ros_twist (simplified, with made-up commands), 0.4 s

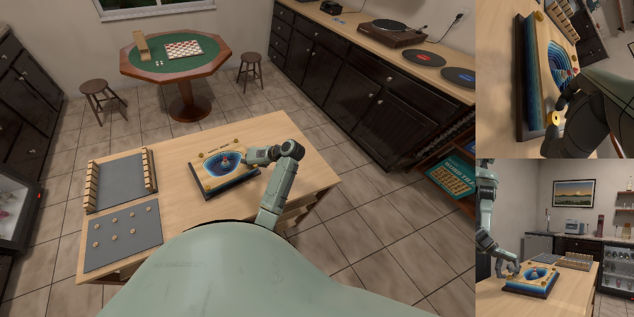R 587 -166 67, 36 -8 -93, 32 95 4, 16, tips 22 32 129, 23 81 130, 8 52 89, -13 49 79. Base. Camera 102 -11 796, 59 -9 -80, -15 -99 0

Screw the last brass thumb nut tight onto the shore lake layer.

twist: {linear: {x: -0.001, y: 0.006, z: -0.006}, angular: {x: 0.01, y: 0.04, z: 0.64}}
gripper: {position: 0.016}
thumb: {thumb_x: 0.000, thumb_y: 0.000, thumb_z: 0.000}
index: {index_x: 0.000, index_y: 0.000, index_z: 0.000}
middle: {middle_x: 0.000, middle_y: 0.000, middle_z: 0.000}
ring: {ring_x: 0.000, ring_y: 0.000, ring_z: 0.000}
cmd_vel: {linear: {x: 0.000, y: 0.000}, angular: {z: 0.000}}
